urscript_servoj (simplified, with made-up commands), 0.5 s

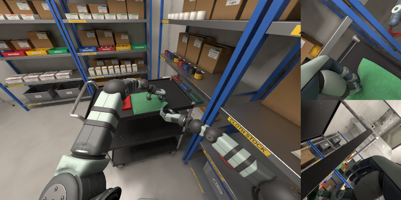R joints 74 13 98 80 15 -10 162, 561 194 905, 73 66 -14, -68 73 -10, 30, tips 13 18 104, 18 60 105, 3 60 105, -10 61 102. L joints 117 21 -12 55 -53 -22 -30, 665 268 886, 17 -16 -97, -69 68 -24, 0, tips 12 -31 106, 18 -41 105, 7 -41 107, -11 -38 103. Torso joints 615. Head 32 39. Camera 128 46 1359, 66 41 -63, 52 -85 0
right: servoj([1.2939, 0.2201, 1.7176, 1.3938, 0.2649, -0.1687, 2.8271])
right: rq_move(162)
right: set_thumb([0.013, 0.018, 0.104])
right: set_index([0.018, 0.060, 0.105])
right: set_middle([0.003, 0.060, 0.105])
right: set_ring([-0.010, 0.061, 0.102])
left: servoj([2.0412, 0.3589, -0.2143, 0.9625, -0.9258, -0.3881, -0.5187])
left: rq_move(255)
left: set_thumb([0.012, -0.031, 0.106])
left: set_index([0.018, -0.041, 0.105])
left: set_middle([0.007, -0.041, 0.107])
left: set_ring([-0.011, -0.038, 0.103])
set_torso([0.615])
set_head([0.5510, 0.6800])

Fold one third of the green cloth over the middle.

right: servoj([1.2935, 0.2202, 1.7175, 1.3925, 0.2646, -0.1699, 2.8268])
right: set_thumb([0.013, 0.019, 0.104])
right: set_ring([-0.010, 0.060, 0.102])
left: servoj([1.9992, 0.5457, -0.1258, 1.0427, -1.1316, -0.1552, -0.6957])
left: rq_move(254)
left: set_thumb([0.015, -0.056, 0.095])
left: set_index([0.016, -0.030, 0.100])
left: set_middle([0.004, -0.033, 0.102])
